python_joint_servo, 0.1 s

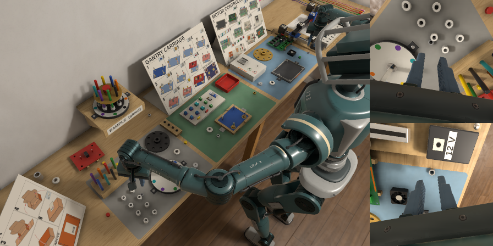R joints 108 81 -123 57 -78 78 -136, 375 -675 918, 0 1 -100, -94 -34 -1, 23. L joints 94 75 -96 61 91 -89 -70, 432 619 967, -1 1 -100, 83 56 0, 23. Torso joints 399. Base. Camera -35 861 1946, 42 -46 -78, -74 -68 0
right.servo_j([1.877, 1.407, -2.154, 0.998, -1.367, 1.364, -2.366])
right.gripper.move(0.023)
left.servo_j([1.641, 1.316, -1.667, 1.071, 1.586, -1.559, -1.218])
left.gripper.move(0.023)
torso.move(0.399)
base.move(0.000, 0.000, 0.000)

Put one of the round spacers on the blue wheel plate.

right.servo_j([1.766, 1.385, -2.167, 0.969, -1.291, 1.260, -2.388])
